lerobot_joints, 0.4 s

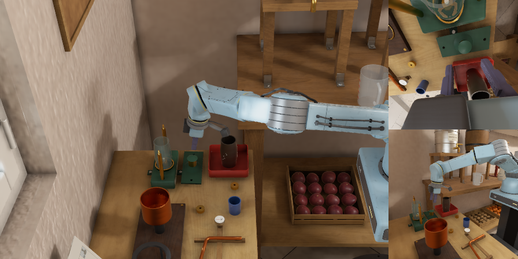R joints -21 71 -63 77 51 76 -73, 706 -99 130, 17 1 -98, 3 -100 0, 48. Torso joints 582. Camera 544 1181 1224, 10 -78 -62, -100 -7 -6
{"j1.pos": -20.5, "j2.pos": 70.6, "j3.pos": -63.5, "j4.pos": 76.9, "j5.pos": 50.9, "j6.pos": 75.5, "j7.pos": -73.3, "grip.pos": 67, "t1.pos": 581.6}

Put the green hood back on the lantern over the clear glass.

{"j1.pos": -21.3, "j2.pos": 72.6, "j3.pos": -60.9, "j4.pos": 84.3, "j5.pos": 57.7, "j6.pos": 69.2, "j7.pos": -76.8, "grip.pos": 67, "t1.pos": 581.9}
